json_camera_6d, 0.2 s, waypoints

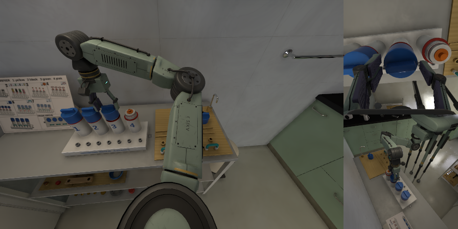R -292 -37 522, 0 71 71, 100 2 -2, 73. Base. Head -5 45. Camera 548, 0 -71 -71
{"arm": {"position": [-0.292, -0.037, 0.522], "rotation": [0.026, -0.706, 0.708, 1.000, 0.021, -0.017], "gripper": 0.073}, "base": [0.000, 0.000, 0.000], "head": [-0.087, 0.784]}

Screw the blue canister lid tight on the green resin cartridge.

{"arm": {"position": [-0.292, -0.035, 0.523], "rotation": [-0.415, -0.641, 0.646, 0.910, -0.297, 0.289], "gripper": 0.073}, "base": [0.000, 0.000, 0.000], "head": [-0.086, 0.784]}
